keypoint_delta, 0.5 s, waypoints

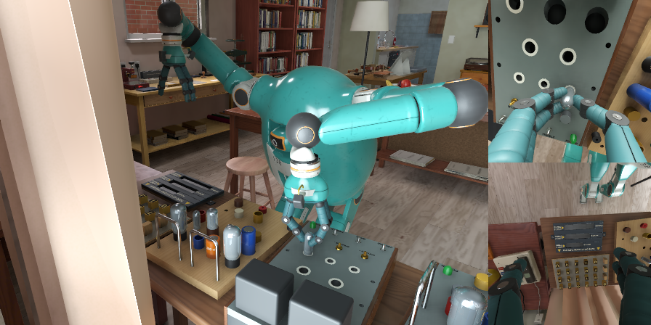R -218 199 1118, 0 100 0, 75 0 -66, 126, tips 0 -75 146, 12 74 147, -12 74 147. L 140 420 647, 9 99 -5, -91 10 39, 6, tips 0 11 144, 12 -12 146, -12 -12 146. Base. Camera 520, 0 36 93, 100 -1 0

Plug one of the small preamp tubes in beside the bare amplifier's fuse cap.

R500500500500500500500500500 L500501500490501505510499496t500508501i500492501m500493501 B500500500
